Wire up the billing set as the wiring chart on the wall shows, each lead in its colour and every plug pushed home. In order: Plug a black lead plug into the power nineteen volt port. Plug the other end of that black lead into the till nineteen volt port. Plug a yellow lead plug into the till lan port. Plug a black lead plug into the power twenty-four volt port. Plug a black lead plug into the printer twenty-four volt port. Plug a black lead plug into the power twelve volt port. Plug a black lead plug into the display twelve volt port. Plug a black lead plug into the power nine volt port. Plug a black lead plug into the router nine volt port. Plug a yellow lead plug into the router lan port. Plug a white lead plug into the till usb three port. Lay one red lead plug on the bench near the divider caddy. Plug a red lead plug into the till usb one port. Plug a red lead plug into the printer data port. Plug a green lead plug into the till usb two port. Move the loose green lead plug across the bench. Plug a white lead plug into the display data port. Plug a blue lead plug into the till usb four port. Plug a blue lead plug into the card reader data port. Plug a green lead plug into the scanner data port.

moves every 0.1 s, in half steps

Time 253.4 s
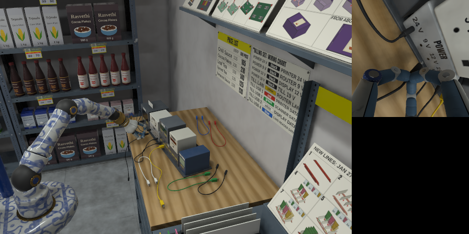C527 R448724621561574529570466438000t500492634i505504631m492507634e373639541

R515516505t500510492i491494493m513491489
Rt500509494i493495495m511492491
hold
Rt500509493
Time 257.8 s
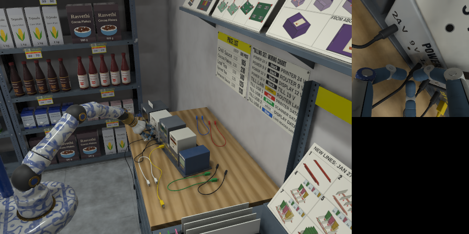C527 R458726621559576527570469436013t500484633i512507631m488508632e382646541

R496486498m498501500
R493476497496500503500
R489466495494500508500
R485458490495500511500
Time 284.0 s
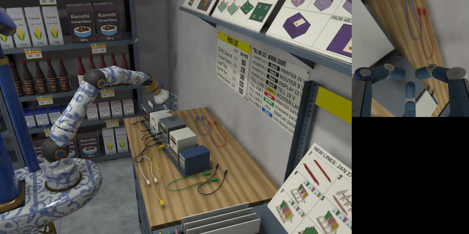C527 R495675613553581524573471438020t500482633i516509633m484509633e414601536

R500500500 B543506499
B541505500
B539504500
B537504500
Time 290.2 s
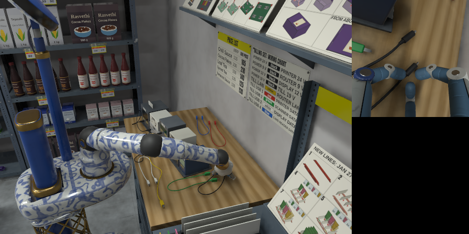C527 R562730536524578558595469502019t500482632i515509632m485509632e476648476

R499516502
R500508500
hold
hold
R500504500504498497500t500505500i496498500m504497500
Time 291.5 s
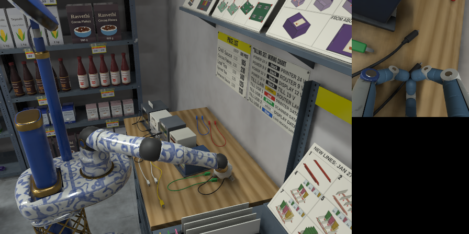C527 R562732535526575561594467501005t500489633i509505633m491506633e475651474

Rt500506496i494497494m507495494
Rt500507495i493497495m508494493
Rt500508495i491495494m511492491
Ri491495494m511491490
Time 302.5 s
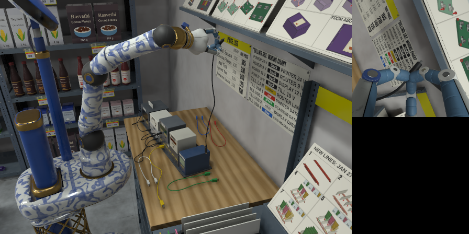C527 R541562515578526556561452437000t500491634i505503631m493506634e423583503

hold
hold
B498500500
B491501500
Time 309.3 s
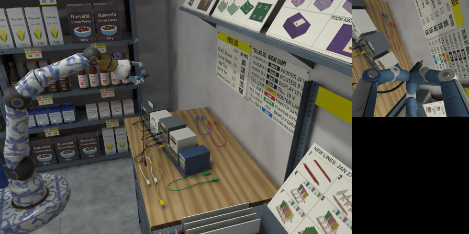C527 R462606553572553544568458440000t500491634i505503631m493506634e347604497

R456532590492504512500t500508494i493496495m510492491
R456532590494504513500
R454532591493504514500
R455532592494504513500
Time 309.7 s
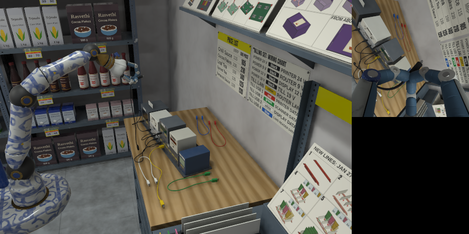C527 R451614575567563538570461440000t500491634i505503631m493506634e350605503

R455534592494502513500
R454534589492502512500
R454532589496504509500
R454534591498504504500
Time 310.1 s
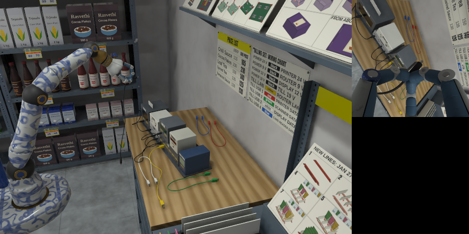C527 R441622595563570534572464440000t500491634i505503631m493506634e356609514

R452534590503502495500e501512538
R451534587506502487500e490506529
R451534587506504492500t500509494i492496494m511492490
R452538586t500510493i491495493m512491489
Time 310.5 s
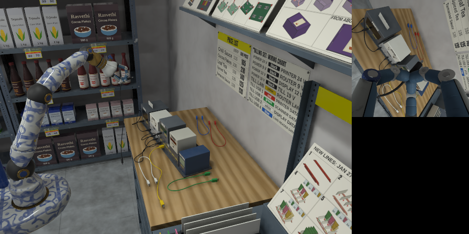C527 R430630615567566534568463437000t500491634i505503631m493506634e356612523

R463558571500502500500t500508494i493496495m510492491
R474576549499502502500
R488590525497500507500
R497600507494500513500t500509494i492496494m511492490
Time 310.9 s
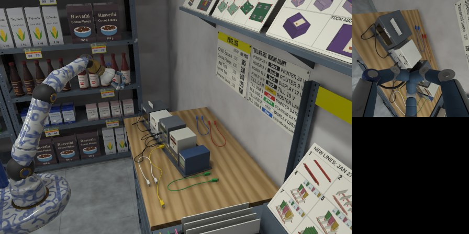C527 R424646627566568532569463437000t500491634i505503631m493506634e356616531

R501604498492500516500t500510493i491495493m512491489
R503604499492500516500t500511492i490494492m513490488
R502606501i489494491m514490487e520510505
R502606501500500500500e513506502
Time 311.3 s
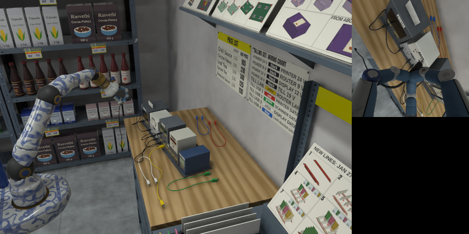C527 R424670627559576528572467438000t500491634i505503631m493506634e360618532

R504604500503500495500t500510493i490495493m513491489
R513602504503500495500t500511492i489494492m514490488
R537590516m514490487
R559578524503498499500i489494491
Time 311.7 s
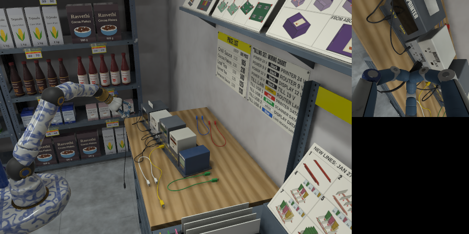C527 R428692629561574529571466438000t500491634i505503631m493506634e363622537

R571576523
R566574514
R547578490501500498500
R526580466e515514501
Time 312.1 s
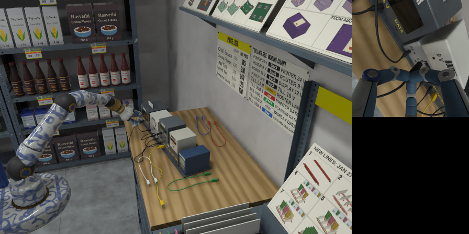C527 R441710631561573530571466438000t500491634i505503631m493506634e371632544

R518572467
R522564482t500510493i491495493m512491489
R521550499t500509494i493496495m511492491
R520534505
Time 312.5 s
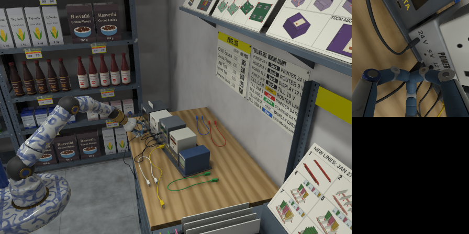C527 R445724627561573530571466438000t500491634i505503631m493506634e374637545

R512516503
R504504500
hold
hold
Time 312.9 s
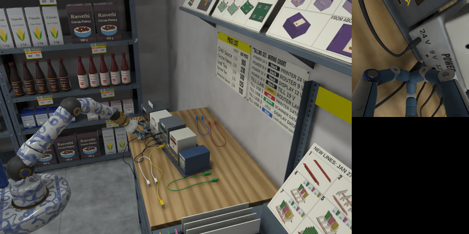C527 R447726627561573530571466438000t500491634i505503631m493506634e375639546

hold
hold
R499498502
hold
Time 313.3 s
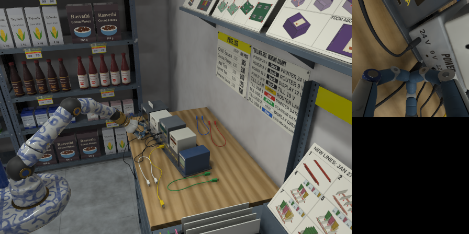C527 R447726627561573530571466438000t500491634i505503631m493506634e375639546

R498498499
hold
hold
hold
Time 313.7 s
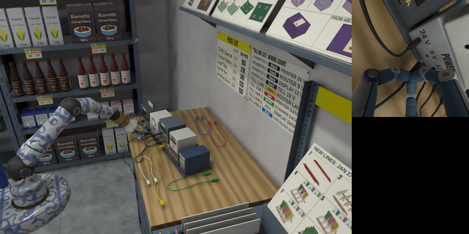C527 R447726627561573530571466438000t500491634i505503631m493506634e375639546

hold
R514500507498508504500t500510493i491495493m512491489
R527502513498514508500t500511492i489494492m514490488
R523504511i489494491m514490487
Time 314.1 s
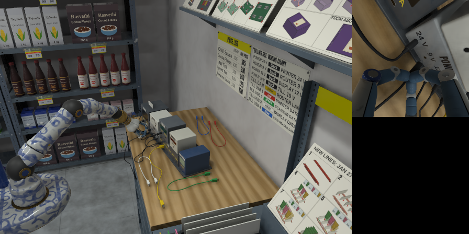C527 R450726628561575526568468434000t500491634i505503631m493506634e377643548

R513500506
R507498503
R508500502
R510500503
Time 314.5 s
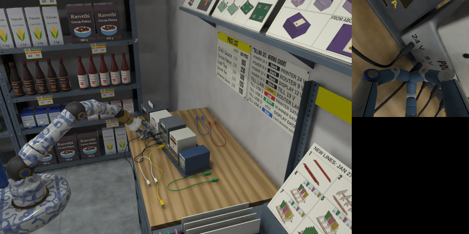C527 R452727629560576526568468434000t500491634i505503631m493506634e379645548

R509500504t500513490i487493489m516489485
R507500504t500514489i486492487m517488483
Rt500515488i485491486m519487481
hold
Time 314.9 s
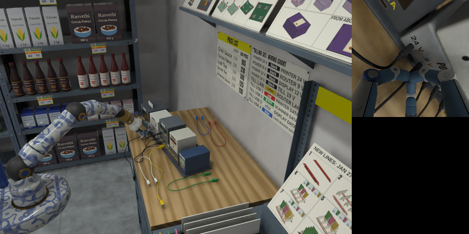C527 R452727630560576526568468434000t500491634i505503631m493506634e379646548

R506500501
hold
hold
R510500503
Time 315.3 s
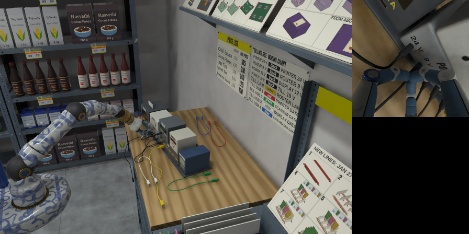C527 R452727630560576526568468434000t500491634i505503631m493506634e379646548

R513500504
R515500505
R516498503
R516500503
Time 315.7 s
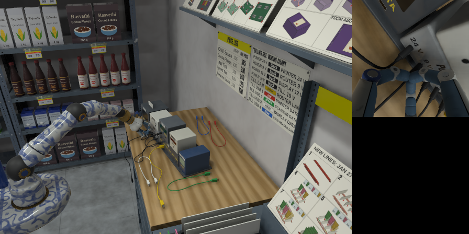C527 R453726630560576526568468434000t500491634i505503631m492506634e380647549

hold
R508500502
hold
hold
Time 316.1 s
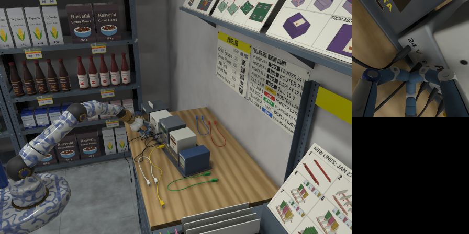C527 R454727631560576526568468434000t500491634i505503631m492506634e380647549

R506500501
R503500499500502500500t500512491i489494490m515490486
R501500498t500502496i499500497m504496493
R499500497t500493499i508505501m494502498
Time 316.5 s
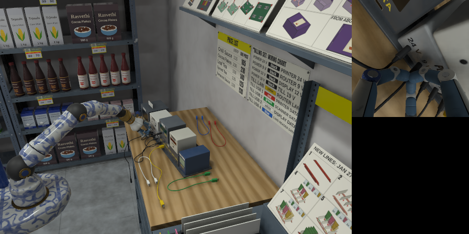C527 R454726630560576525568468434000t500491634i505503631m492506634e380647549

Rt500491499i510506502m492503499
Rt500491500m491504500
R498494499t500493500m495502500
R496486498m499501500
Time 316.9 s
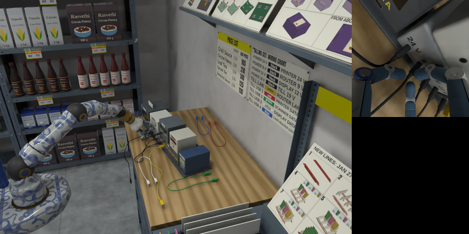C527 R454726630560576525568468433019t500482632i514508633m485509632e380647549

R491476496498500504500t500497501
R489466495496500509500t500499501
R484458492495500511500t500502501
R478456490495500511500t500503500
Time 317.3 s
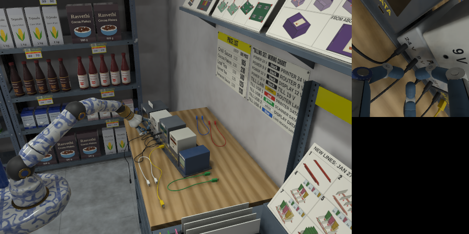C527 R451719629557579523569470434021t500480633i515509633m485509632e379643546

R486470493
R496490498
Rt500501500
hold
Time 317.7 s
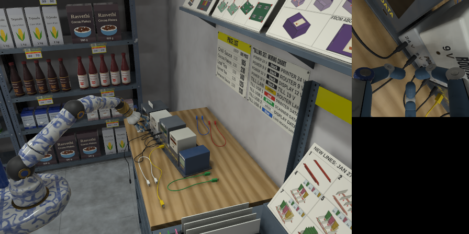C527 R449716628555581522570471435019t500482633i515509633m485509632e379641545

R492500498498498499500t500497500i503502500m497501500
R455500496494488495500t500495500i505503500m495502500e483470489
R415500492487478489500e463448484
R395500487486474489500
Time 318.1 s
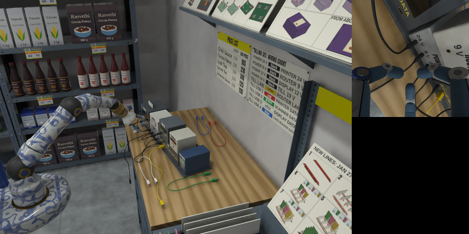C527 R440716627556579523574465443028t500478633i519511633m481511632e375635543

R393502488486472489500
R397502488484474488500
R394504489484474488500
R394506489482472487500
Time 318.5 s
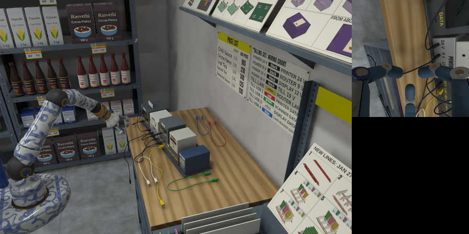C527 R416716625558577527580452464030t500477633i520512633m480511632e362624541

R398512490478470485500
R415530492473466482500e470496512
R438548494468464480500e484512523
R466560497464462478500
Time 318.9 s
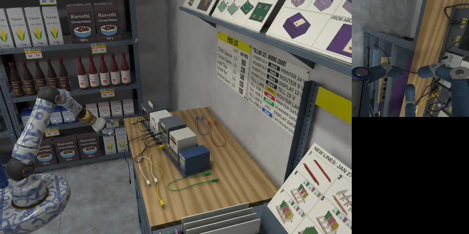C527 R399721623561574528578439491030t500477633i520512633m480511632e354623544

R485568499463464480500
R494574499462464482500
R496574500462464482500
R498572499462466482500
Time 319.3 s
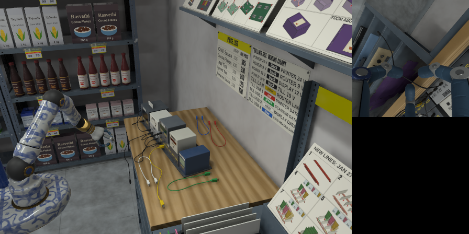C527 R395736622565572525565431531030t500477633i520512633m480511632e354632553

R498572499460466481500
R498572499460466481500
R498572499460466483500
R501570503459466484500
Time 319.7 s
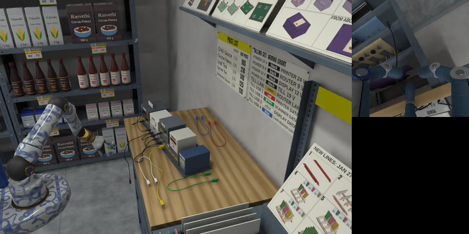C527 R395755622569569521539440569030t500477633i520512633m480511632e354644563

R505572503458466486500
R509572504460466487500
R513570506459466489500
R512570508456466490500
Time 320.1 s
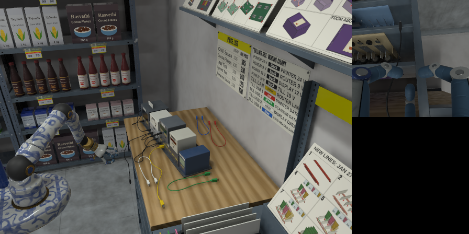C527 R397771623571568517513464592030t500477633i520512633m480511632e353658570

R514572509456466490500
R516572508458466491500
R516570508457466492500
R516570508456466494500
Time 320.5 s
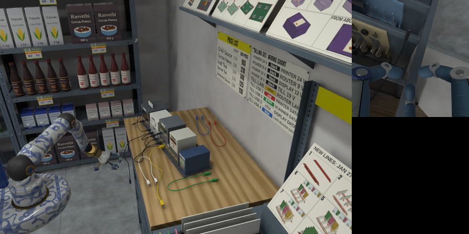C527 R401787625572568512486497599030t500477633i520512633m480511632e353674574

R516570508456468494500
R514566507461468494500
R512558508464470496500
R510546507470476497500
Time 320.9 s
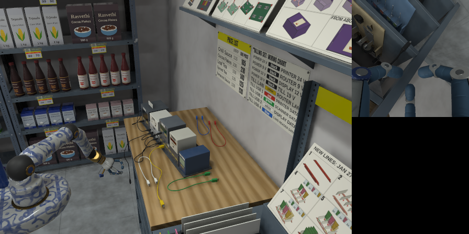C527 R404801626573568508464528589030t500477633i520512633m480511632e354691575

R507536503479484497500
R504518502489490499500
hold
hold
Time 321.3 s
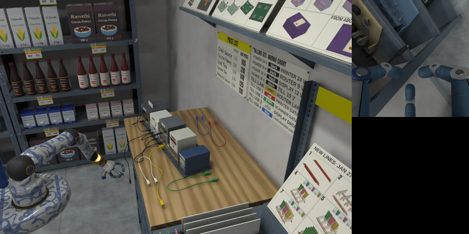C527 R405806627573568507457537582030t500477633i520512633m480511632e354697574

hold
R518518486501498498500
R532534475502496496500
R531532477501496498500
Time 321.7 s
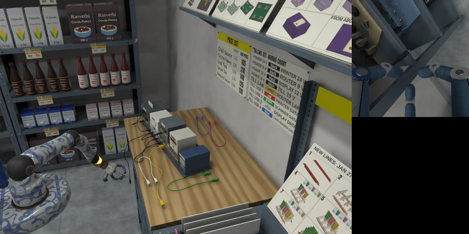C527 R409810624573567509456537582030t500477633i520512633m480511632e355700574

R524522483501496498500
R513512491
hold
hold
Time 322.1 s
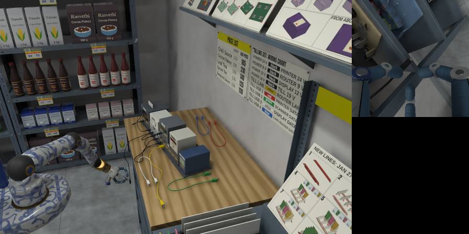C527 R412813622574567510455537581030t500477633i520512633m480511632e356702573

hold
R504500495e509496495
R512500490
R516500490
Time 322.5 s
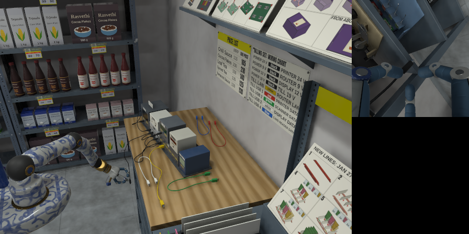C527 R413813621574567510455537581030t500477633i520512633m480511632e357702572

R518500491
R518500495
R516500499
R510500498
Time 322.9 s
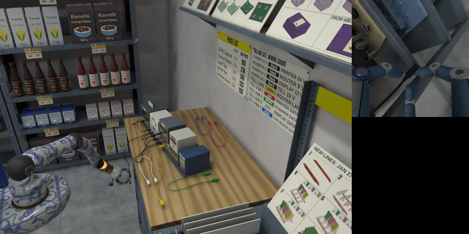C527 R417813620574567510455537581030t500477633i520512633m480511632e359702572

hold
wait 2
R502498501t500506500i495497500m504498500
R504496502
Rt500505500i495497500m504498500
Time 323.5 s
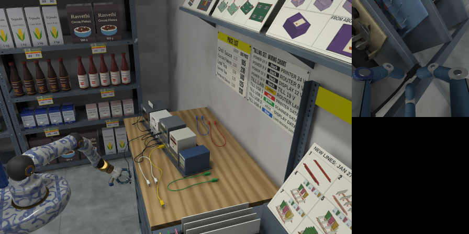C527 R418813620574567510455537581023t500482633i517510633m482510632e359702572

R503498499t500504500i495497499m504498500
R503496499t500503500i495497500m504498500
Rt500504500i495497500m504498500
R502498501t500504500i496497500m504498500
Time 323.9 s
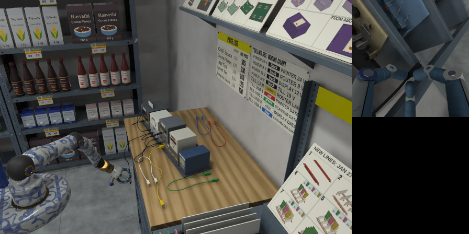C527 R418812620574567510455537581012t500486633i511507633m487508633e360701572

R502498501t500504500i495497500m504498500
Rt500505500i495497500m504498500
R500498500t500505500i495498500m504497500
Rt500501499i498499499m501499499
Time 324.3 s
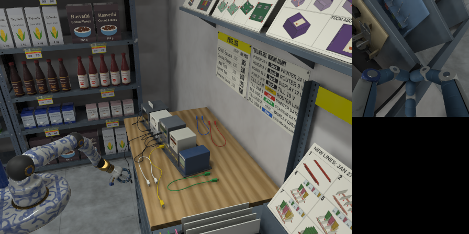C527 R418812620574567510455537581003t500491634i506504633m490506633e360701572

Rt500504497i495497496m505496496
Rt500507495i492495494m509495494
Rt500506497i494496496m507496496
hold
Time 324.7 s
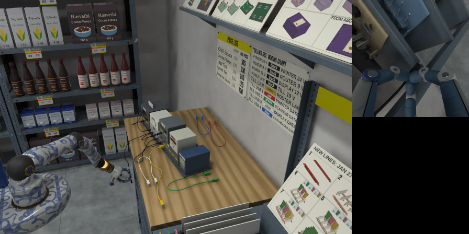C527 R418812620574567510455537581001t500491633i505503632m491506633e360701572

hold
R494490495t500506495i494496495m508495494
R485478490t500508494i492495493m510493492
R478466490504502500500i491495493
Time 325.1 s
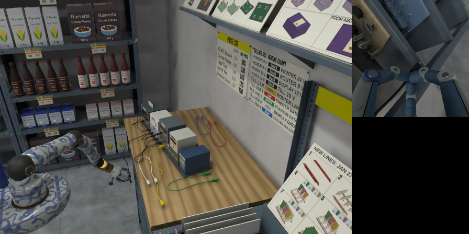C527 R417810619574567510455537581001t500491634i505503632m491506634e359698572

R475458488510508503500t500509494m511493491
R478446490518516504500t500510493i490494492m512492490
R483436489529522505500t500510492i489493490m513491488
R486428491537528507500t500511492i488493490m514491488e505420494
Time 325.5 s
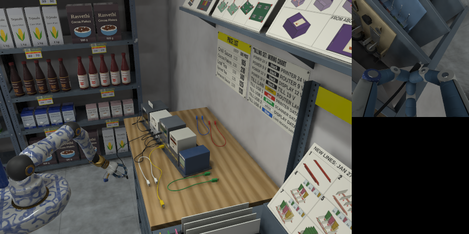C527 R412800617573567512461527588001t500491634i504503632m491506634e357683574

R488424492539532510500e514416485
R491422491541534511500
R490420493542536509500
R490420493541536511500
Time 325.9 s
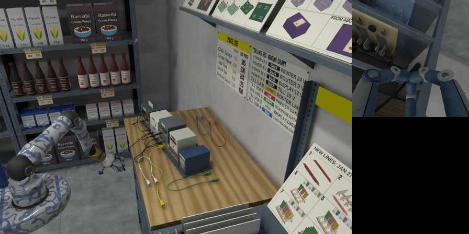C527 R409782615571568516486492599001t500491634i504503632m491507634e359665570

R488420492543534512500
R489422490542534514500
R491420491540536513500
R494418495540536513500
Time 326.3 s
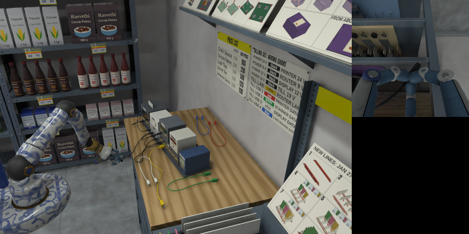C527 R406764613569570519514461591001t500491634i504503632m491507634e360648563

R495418496540536513500
R499416497540534515500
R505412498540534515500
R507412499541536516500
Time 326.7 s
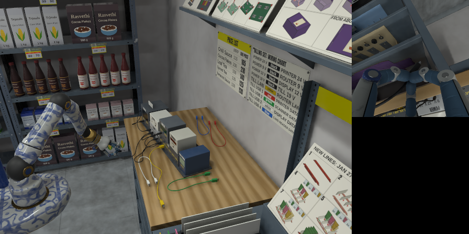C527 R406745613567571523541439568001t500492634i504503632m491507634e360634552

R506414501539536517500
R506412501539536517500
R506410501539536517500
R506410501536534517500
